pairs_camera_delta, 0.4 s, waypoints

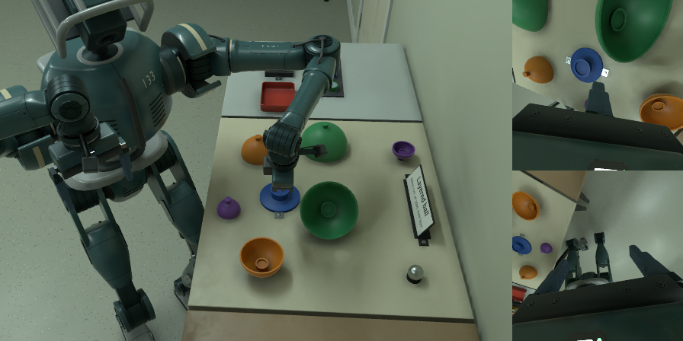R -297 32 970, 2 71 70, -80 44 -42, 110. L 65 34 1249, 4 47 88, -4 88 -47, 0. Base. Camera 1039, -2 -71 -70

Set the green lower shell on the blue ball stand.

L: position x=+13 y=-2 z=-2 rotation rx=+0.3 ry=+0.2 rz=-0.2 grip=+30 | base forward=+0 left=+0 turn_left=+0.0
